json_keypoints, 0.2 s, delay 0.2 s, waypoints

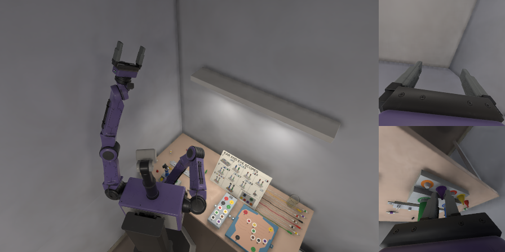R 337 20 48, 47 15 -87, -31 95 0, 20. L 341 88 1160, 36 -32 87, 69 -54 -48, 94. Base. Camera -431 -305 1577, 67 14 -73, 19 -98 -1
{"right": {"points": [280.1, 1.3, 152.3, 342.7, 0.6, 47.9, 330.6, 38.5, 48.0]}, "left": {"points": [297.2, 126.9, 1055.0, 380.1, 57.7, 1132.4, 301.6, 119.3, 1187.5]}, "base": [0.0, 0.0, 0.000]}

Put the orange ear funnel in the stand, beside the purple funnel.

{"right": {"points": [280.1, 1.7, 233.7, 343.2, 0.7, 129.8, 331.1, 38.6, 129.7]}, "left": {"points": [297.7, 126.8, 1054.8, 380.7, 57.6, 1132.1, 302.2, 119.1, 1187.4]}, "base": [-0.1, 0.0, 0.001]}
